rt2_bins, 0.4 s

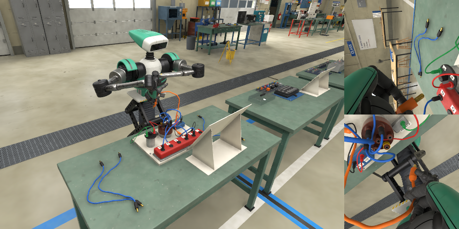R 379 -141 363, -30 94 -14, -40 -26 -88, 71, tips 15 -12 123, 16 104 124, 6 43 74, -10 40 66, -21 39 59. L 347 -176 275, 80 -2 -59, 0 100 -2, 3, tips 18 -35 124, 16 -60 125, 6 -45 62, -10 -43 56, -22 -42 51. Base. Camera 1427 -936 917, -67 57 -48, 63 78 4

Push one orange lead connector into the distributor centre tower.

0 128 128 128 128 128 128 66 128 128 128 128 129 128 128 128 128 128 128 128 128 128 128 128 128 128 128 128 128 255 128 128 128 128 128 128 128 128 128 128 128 128 128 128 128 128 128 128
